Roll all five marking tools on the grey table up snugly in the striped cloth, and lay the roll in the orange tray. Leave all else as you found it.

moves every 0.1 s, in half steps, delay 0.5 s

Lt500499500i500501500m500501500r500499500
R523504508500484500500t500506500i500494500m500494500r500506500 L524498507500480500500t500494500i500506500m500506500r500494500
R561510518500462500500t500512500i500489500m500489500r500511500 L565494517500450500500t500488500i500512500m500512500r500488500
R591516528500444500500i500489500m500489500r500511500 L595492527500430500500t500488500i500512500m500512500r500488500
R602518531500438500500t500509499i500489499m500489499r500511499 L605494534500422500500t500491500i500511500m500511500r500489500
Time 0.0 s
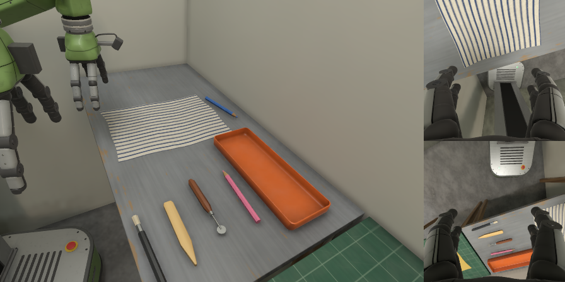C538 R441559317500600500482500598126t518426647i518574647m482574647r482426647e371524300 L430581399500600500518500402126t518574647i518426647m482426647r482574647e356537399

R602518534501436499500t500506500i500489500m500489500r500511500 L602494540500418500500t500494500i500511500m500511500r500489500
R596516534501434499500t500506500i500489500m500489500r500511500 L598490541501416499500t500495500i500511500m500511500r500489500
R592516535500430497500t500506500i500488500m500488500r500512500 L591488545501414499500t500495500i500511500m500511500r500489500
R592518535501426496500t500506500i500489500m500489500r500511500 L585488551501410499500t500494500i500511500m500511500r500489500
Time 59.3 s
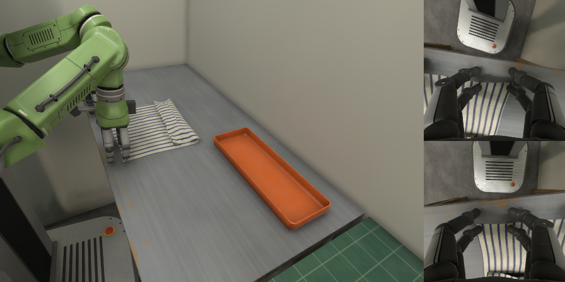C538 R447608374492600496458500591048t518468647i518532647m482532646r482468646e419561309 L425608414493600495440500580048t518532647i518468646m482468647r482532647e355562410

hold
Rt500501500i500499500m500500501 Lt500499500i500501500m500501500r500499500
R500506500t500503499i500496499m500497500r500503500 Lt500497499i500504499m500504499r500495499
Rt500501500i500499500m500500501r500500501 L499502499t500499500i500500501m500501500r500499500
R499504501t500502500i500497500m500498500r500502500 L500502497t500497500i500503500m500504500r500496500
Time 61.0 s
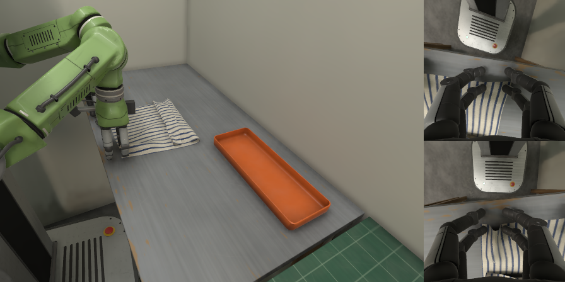C538 R447609375493600496459500591028t518478646i518521646m482521645r482478645e420562309 L426608413493600495440500580033t518525647i518476646m482477646r482523646e355562410

R499504501t500502500i500498500m500499501r500501501 L503500497t500507504i500491505m500493505r500507505
R499504501t500509498i500489497m500489497r500511497 Lt500508505i500486507m500488506r500512506
R499504501t500502500i500499500m500500501r500500501 L501500499t500503502i500494503m500495503r500505503
R499504501t500502499i500497499m500498500r500502500 L501500499t500501501i500499501m500498501r500502501
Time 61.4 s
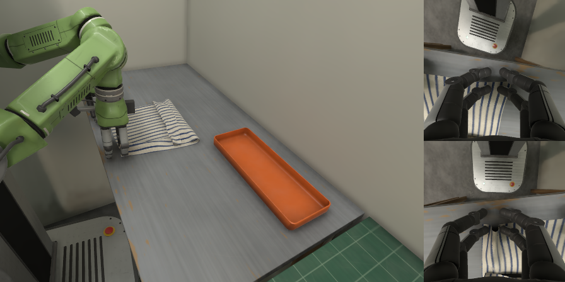C538 R447609376493600496458500591021t518481646i518517646m482517645r482481645e420562309 L426609412493600495440500580005t518512642i518492641m482492641r482509641e355562411

R499502501t500505498i500492497m500492498r500507498 L500502497t500495498i500509497m500507498r500493498
R499504501t500501501i500502501m500502502r500499502 L501502496t500487495i500520492m500518493r500482493
R499504501t500504499i500494498m500495499r500505499 Lt500481491i500527486m500526487r500474487
R499502501t500495502i500506503m500506503r500494503 L503500497t500482491i500525486m500525486r500475486
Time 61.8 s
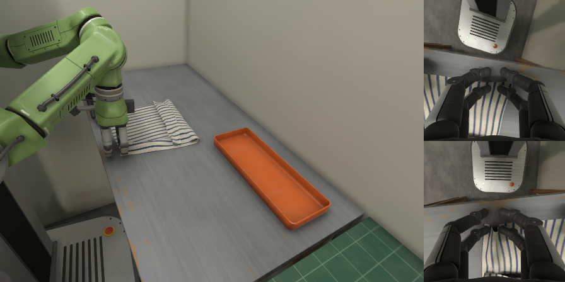C538 R446609376493600496458500591016t518483646i518515646m482515645r482483645e420562310 L426609412493600495440500580014t518517645i518487645m482487645r482513645e356562411

R499504501t500499500i500501501m500502501r500498501 Lt500507504i500491505m500493504r500507504
R499504501t500507498i500491497m500491497r500509497 L501500499t500503504i500495506m500497504r500503504
R499504501t500501501i500500501m500502502r500498502 L500500497
Rt500502502i500499502m500501503r500499503 Lt500497501i500500502m500501502r500499502
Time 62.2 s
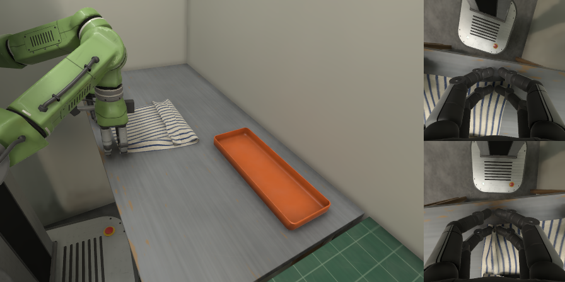C538 R446609376493600496458500591005t518488645i518509644m482509644r482490644e420562310 L426609411493600495440500580000t518510644i518496642m482494643r482506643e356563412

R500502503t500500502i500501503m500506503r500494503 L500502497t500495500i500505500m500502501r500498501
R499504501t500503500i500498501 Lt500495500i500506500m500503501r500497501
R499506501t500505500i500495500m500506502 L501504496t500495500m500504500r500496500
R499504501t500505500i500495500 Lt500494499i500505499m500505500r500495500
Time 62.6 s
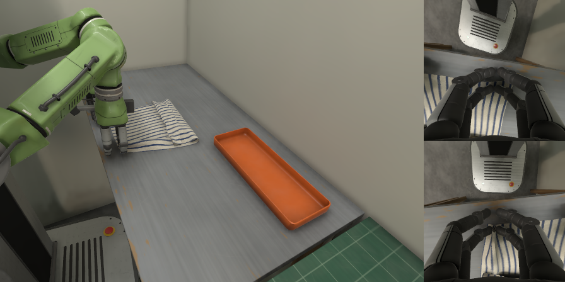C538 R446609377493600496459500591007t518487645i518510645m482509644r482490644e420562310 L427609411493600495440500580002t518512646i518494644m482493645r482507645e356563412

R499504501i500495500 L501504496t500493499m500505500r500494500
R499506501t500505500i500494500 Lt500493499
Rt500506499i500494499 Lt500493499r500492499
R500506500t500507499 Lt500489495i500516493m500514493r500485493
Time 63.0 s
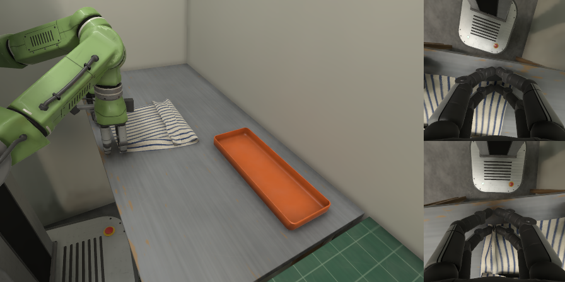C538 R446609377493600496459500591001t518491646i518507646m482509645r482490645e421562310 L427608410493600495440500580000t518509647i518495648m482494647r482507647e356563412

Rt500513493i500482490m500488495r500512495 L500506500t500479488i500531482m500529482r500470483
Rt500523486i500467479m500473486r500527486 Lt500470480i500543468m500542469r500459470
Rt500532477i500456465m500462474r500538475 Lt500469478i500545465m500543466r500457467
Rt500531479i500457466m500465476r500535477
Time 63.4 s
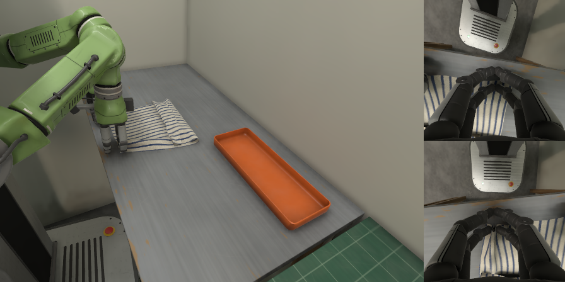C538 R445609378493600497458500591000t518493648i518506648m482510645r482488645e421562311 L427608410493600495439500580000t518506648i518494648m482495648r482508648e357563413

Lt500470479i500545465
Rt500529480
hold
hold
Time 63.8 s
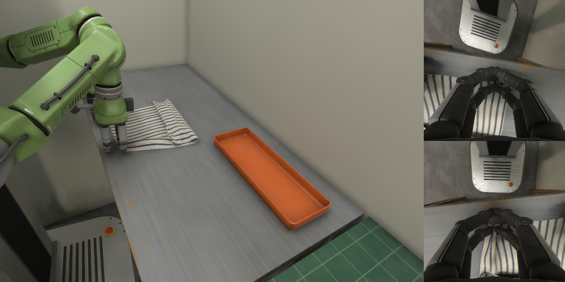C538 R445609378492600496458500591000t518495647i518505648m482506644r482491644e421562311 L427608410493600495440500580000t518504647i518495648m482496648r482506648e357563413

hold
hold
hold
hold
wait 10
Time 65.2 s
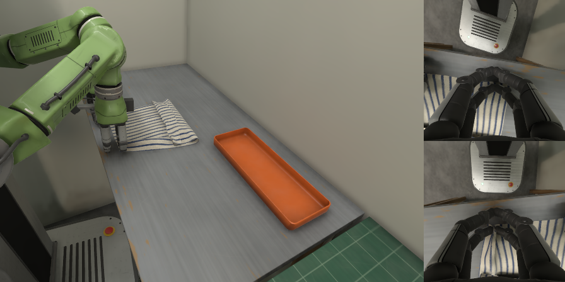C538 R445609378492600496458500591000t518496647i518505647m482506644r482491644e421562311 L427608410493600495440500580000t518503647i518494648m482496647r482506647e357563413

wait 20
L500494500500500500500t500471480i500544466
L499488501t500481487i500533477m500531478r500469479
L497484503500504500500t500506497i500503493m500501494r500498494
L496484504500508500500t500520499i500478498m500476499r500522499
L493484507500512500500t500525500i500472500m500471500r500526500
L493484510500512500500t500522502i500474502m500475502
L494486511500512500500
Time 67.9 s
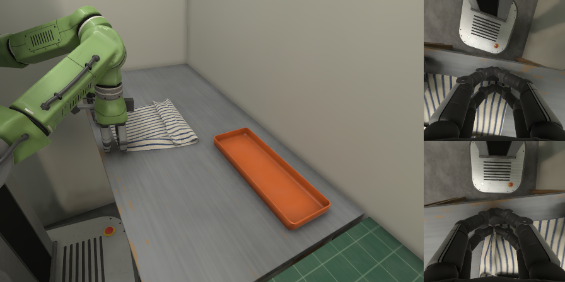C538 R445609378492600496458500591000t518496647i518505647m482506644r482491644e421562311 L427607410493600495440500580000t518503647i518494648m482497647r482506647e357563413

L494486508499514501500m500495500
L493488510501514501500
L493488510501512501500
L497492506
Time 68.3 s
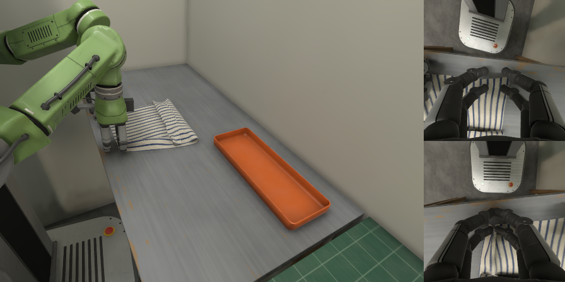C538 R445609378492600496458500591000t518496647i518505647m482506644r482491644e421562311 L426604411493600495445500583032t518524646i518477646m482476647r482524646e356561412

L499496501500502500500
hold
hold
hold
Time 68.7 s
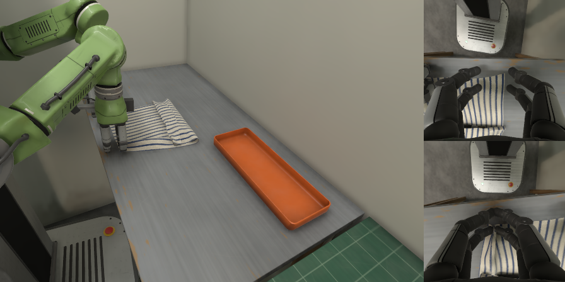C538 R445609378492600496458500591000t518496647i518505647m482506644r482491644e421562311 L425601414492600496453500588048t518532647i518468647m482468647r482532647e355558411

hold
hold
L503502500
hold
L501500501
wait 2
L513520487500496500500
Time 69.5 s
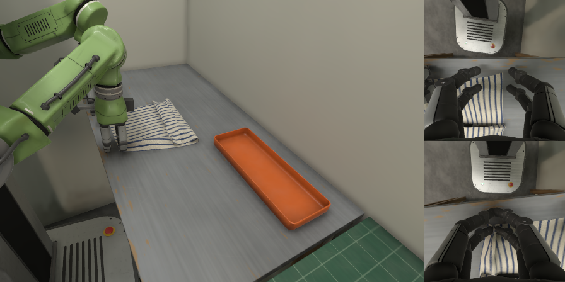C538 R445609378492600496458500591000t518496647i518505647m482506644r482491644e421562311 L424600414492600496454500589048t518532647i518468647m482468647r482532647e355558410

L524540479500494500500
L520542483
L508530492500498500500
L503516497
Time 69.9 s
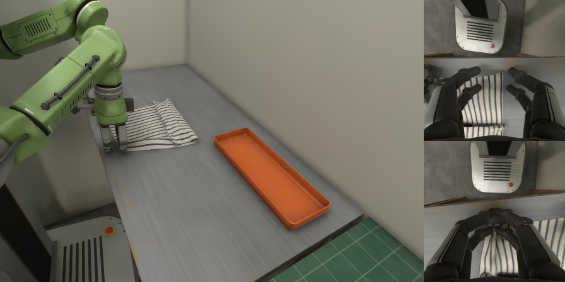C538 R445609378492600496458500591000t518496647i518505647m482506644r482491644e421562311 L424601414492600496454500589048t518532647i518468647m482468647r482532647e355558410

hold
hold
hold
hold
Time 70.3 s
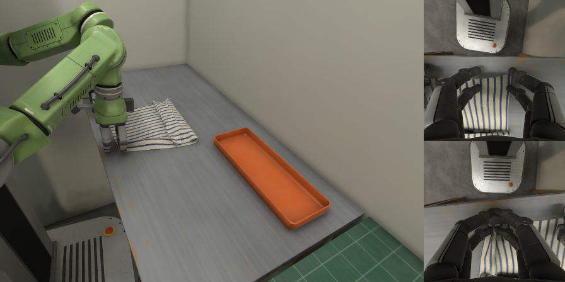C538 R445609378492600496458500591000t518496647i518505647m482506644r482491644e421562311 L428607411492600496452500588048t518532647i518468647m482468647r482532647e358562412

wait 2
L500504500
Lm500499500
L500502500t500499500m500500501
Lt500495499i500506499m500506499r500494499
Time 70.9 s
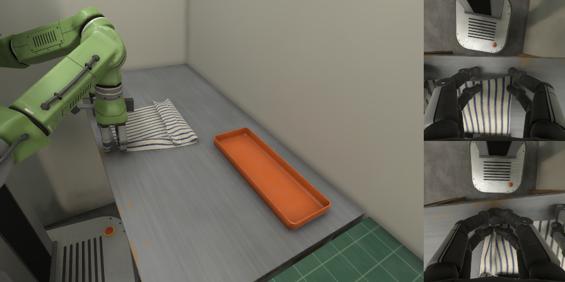C538 R445609378492600496458500591000t518496647i518505647m482506644r482491644e421562311 L428608411493600496451500587048t518532647i518468647m482468646r482532647e358563413

L501502499t500490497i500513497m500513497r500487497
L500504497t500483495i500524493m500524493r500476493
L500502497t500483495i500523493m500524493r500476493
Lt500505503i500494503m500493503r500506503
L501500499t500511504m500485505
hold
Lm500491502r500509502
Li500497500m500493501r500507501
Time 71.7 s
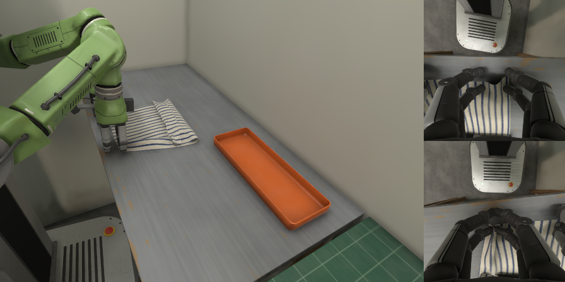C538 R445609378492600496458500591000t518496647i518505647m482506644r482491644e421562311 L428609411492600496451500587027t518522644i518479644m482479644r482521644e358563413

Lt500499500i500500499m500496501r500505501
L499504499i500501500r500505502
L500504497t500497500i500503500m500500501r500501501
Lt500495498i500508498m500506499r500494499
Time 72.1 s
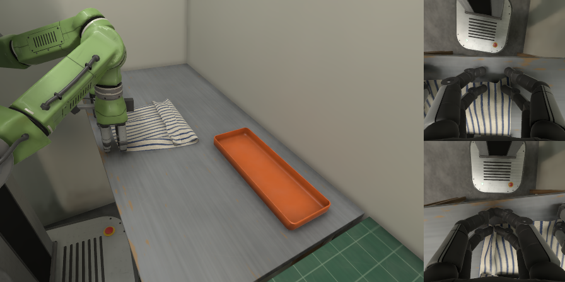C538 R445609378492600496458500591000t518496647i518505647m482506644r482491644e421562311 L428609411493600496452500587034t518526647i518476646m482477645r482522646e358563413

Lt500487496i500518494m500517495r500482495
Lt500482493i500525490m500525490r500473490
L501504499t500489497i500515495m500516495r500483495
Lt500508504i500488505m500489505r500511505
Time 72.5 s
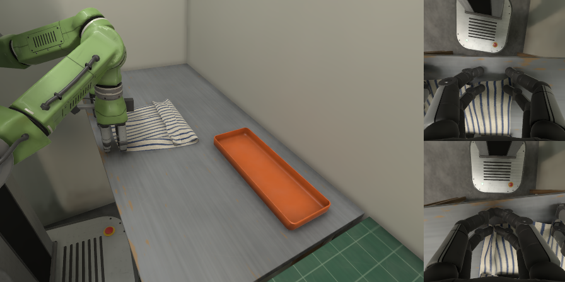C538 R445609378492600496458500591000t518496647i518505647m482506644r482491644e421562311 L428609411493600496452500587036t518526647i518474646m482475646r482525646e358563413

L500502497m500483507r500518507
Lt500511504i500484506m500482506r500519506
L499504499r500516504
Lm500488503r500514503
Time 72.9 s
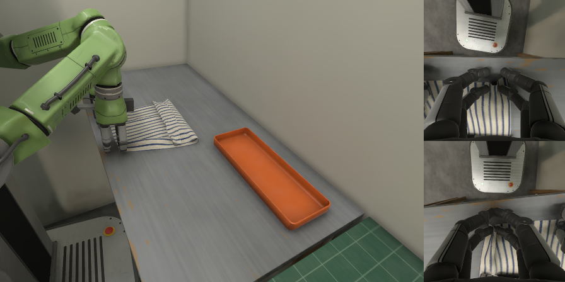C538 R445609378492600496458500591000t518496647i518505647m482506644r482491644e421562311 L428609410493600496452500588017t518518644i518485643m482484644r482516644e358563413

Lt500499500i500501500m500495502r500506502
L500506500t500495499i500506499m500504500r500495500
L499504499t500490497i500514496m500513497r500486497
Lt500483494i500524490m500524491r500475491
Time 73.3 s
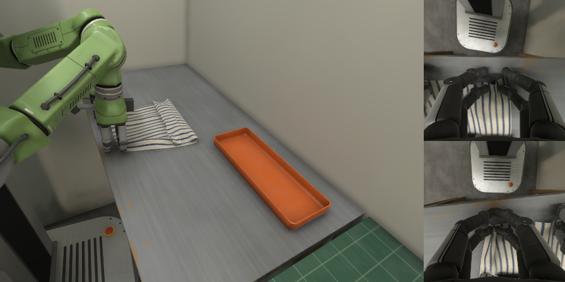C538 R445609378492600496458500591000t518496647i518505647m482506644r482491644e421562311 L429609410493600496452500587026t518521647i518480646m482483645r482517645e358563413

L500504497t500483493i500524489m500525489r500474489
Lt500505502i500492503m500493503r500507503
L501502499t500509504i500488506m500492504r500509504
L501502499t500507504i500488506m500490505r500510505
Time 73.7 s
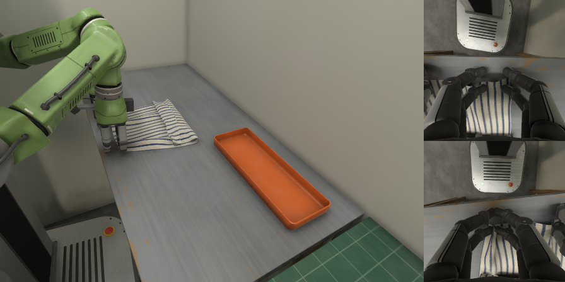C538 R445609378492600496458500591000t518496647i518505647m482506644r482491644e421562311 L429609410493600496452500587027t518522647i518478647m482479646r482522646e358563413

L500504497t500501502i500496503m500495504r500506504
Lt500498499i500503499m500500501r500500501
L500506497t500491496i500515494m500511496r500489496
L500504497t500483493i500525488m500521490r500478490
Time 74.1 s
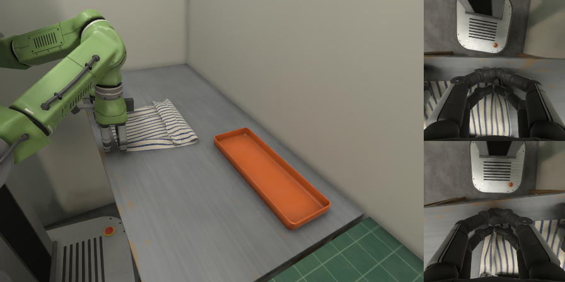C538 R445609378492600496458500591000t518496647i518505647m482506644r482491644e421562311 L428609409492600496452500587000t518509643i518496641m482492643r482508642e358563414

Lt500479490i500529484m500528484r500472484
L501502499t500485493i500521488m500525486r500474486
Lt500505503i500493505m500494503r500506503
Lt500502503i500496505
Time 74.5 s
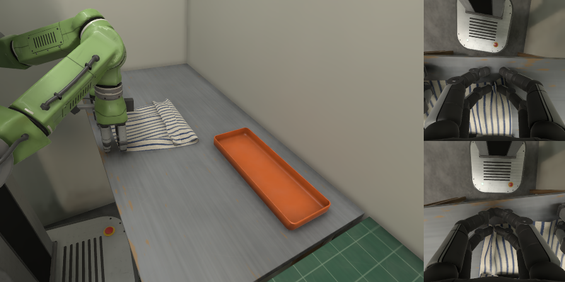C538 R445609378492600496458500591000t518496647i518505647m482506644r482491644e421562311 L429609409493600496452500587014t518515646i518485647m482489645r482512645e358563414

L501504499
Lt500498501i500501502
L500504500t500496500i500504500
Lt500496500i500505500
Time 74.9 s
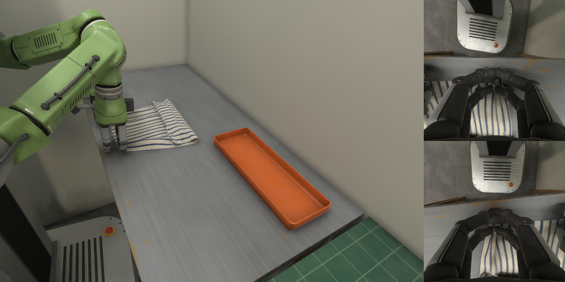C538 R445609378492600496458500591000t518496647i518505647m482506644r482491644e421562311 L429609409493600496452500587000t518507643i518497642m482493643r482508644e359563414

L500502500t500495500i500506500
Lt500495500
L500504500t500494500
Lt500495499i500506498m500499501r500501501
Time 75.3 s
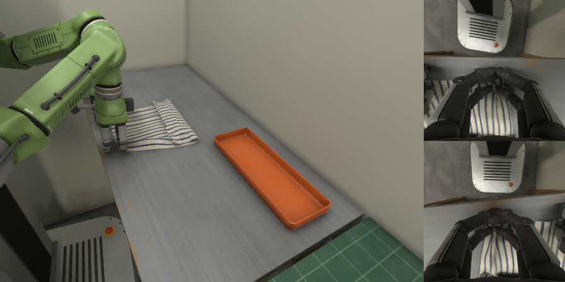C538 R445609378492600496458500591000t518496647i518505647m482506644r482491644e421562311 L429609409493600496452500587000t518509646i518493647m482491645r482509645e359563414

L499504499t500486493i500520490m500513495r500487495
L500504497t500475485i500535477m500528485r500472485
Lt500468478i500544465m500537475r500463475
L501502499
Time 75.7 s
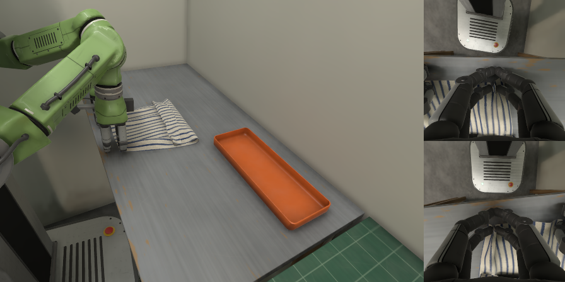C538 R445609378492600496458500591000t518496647i518505647m482506644r482491644e421562311 L429609409493600496452500587000t518507648i518495648m482490645r482511645e359563414

L501502499
hold
hold
hold
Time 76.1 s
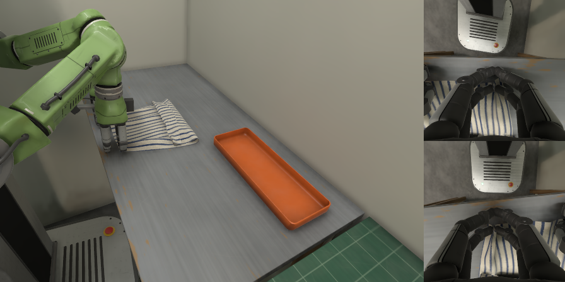C538 R445609378492600496458500591000t518496647i518505647m482506644r482491644e421562311 L429609408493600496452500587000t518506648i518496648m482492645r482508645e359563414

R513488504500498500500 L511486503500502500500
R523470511500494500500 L521470510
R531458517500494500500 L528460514500504500500
R534458517500494500500 L530460516500504500500
R545458523 L538456521500504500500
R557456525 L548454528
R564454530 L555454532
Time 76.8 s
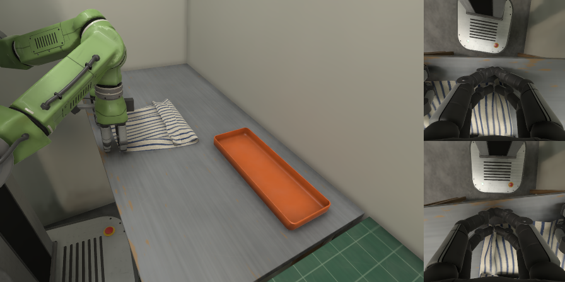C538 R446608378492600496458500591000t518496647i518505647m482506644r482491644e421562311 L430608408492600496452500588000t518505647i518496648m482493644r482508644e360563414

R566458530 L558454532
R569464532 L561456532
R571470534 L562460534
R574482537 L565470537
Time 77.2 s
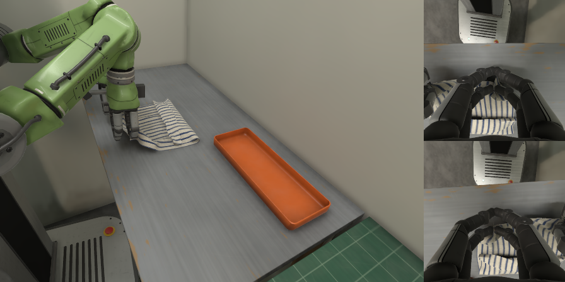C538 R454600382492600496454500589000t518496647i518505647m482506644r482491644e424557319 L436600412492600496454500589000t518505647i518496648m482493644r482508644e368559412

R572494538 L568482537
R571508537 L571496537e568482514
R566520535e525506525 L569506535e566488516
R559532531e520500517 L564518532e561500516
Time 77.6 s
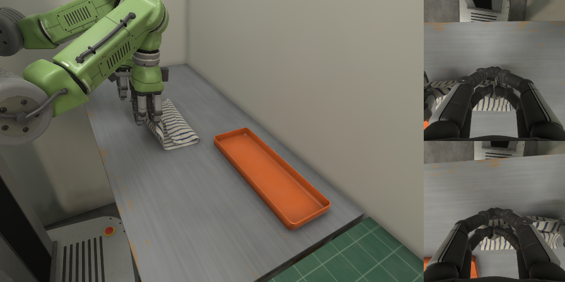C538 R467591388492600496454500589000t518496647i518505647m482506644r482491644e431550330 L448591418491600496455500589000t518505647i518496648m482493644r482508644e380550412

R552540527e533484530 L555530530e552508516
R544544524e531490528 L550538527e545508514
R537544520e525506523 L547544524e524504507
R527544516 L541546521
